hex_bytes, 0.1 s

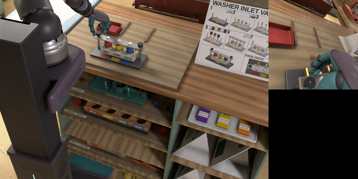R -134 855 1299, 1 100 0, 86 0 51, 31, tips 15 23 124, 24 69 125, 7 69 125, -10 40 65, -22 39 59. Base. Camera 1856, 2 68 73, 100 -3 0

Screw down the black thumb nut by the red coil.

8057F77FA80B7FE55CB11800800800800800800800800800800800800800800800800800800
